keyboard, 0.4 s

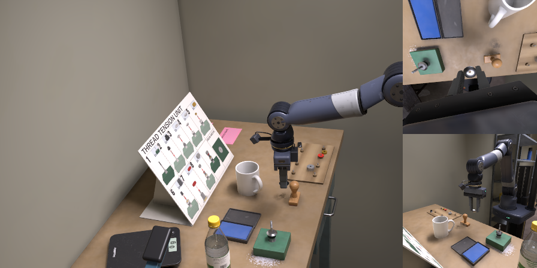R 154 966 1377, 1 100 0, 17 0 99, 29. Camera 1103, -5 49 87, 99 10 0

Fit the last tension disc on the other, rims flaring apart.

> a34 s89 x8
